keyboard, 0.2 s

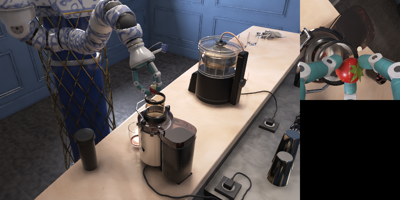R 4 469 799, 38 82 -43, -38 -28 -88, 26, tips 0 -20 147, 17 10 147, -20 12 147. Camera 802, -1 54 84, 100 2 0

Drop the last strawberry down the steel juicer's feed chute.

> x15 index 0 1 0 middle -2 -1 -1
